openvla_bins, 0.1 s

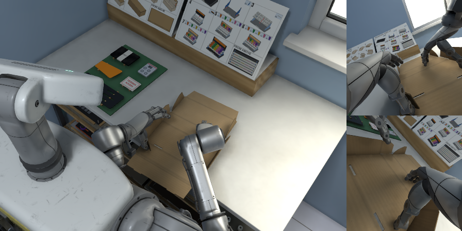R 97 115 1285, -7 62 78, 9 -77 63, 104, tips 8 -19 128, 24 115 131, 7 124 128, -11 124 125. L -57 62 1271, 48 36 80, -48 87 -10, 104, tips 8 20 128, 25 -120 130, 6 -122 129, -11 -125 125. Base. Camera 1854, 1 -64 -77

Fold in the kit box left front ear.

128 128 128 128 128 128 255 128 128 128 128 128 128 128 128 128 128 128 128 136 123 132 131 125 130 255 128 128 128 128 128 128 128 128 128 128 128 128 128 128 128
